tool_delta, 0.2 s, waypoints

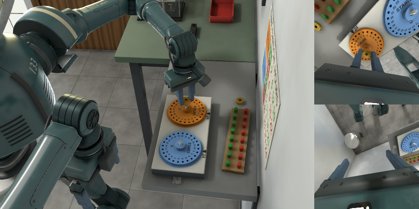R -176 638 403, 0 100 0, 36 0 93, 110. L 15 791 779, 0 100 0, -91 0 -42, 26. Base. Camera 885, -7 72 69, 100 9 0

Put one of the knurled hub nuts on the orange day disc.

R500500500 L500500502500500498489 B500500500
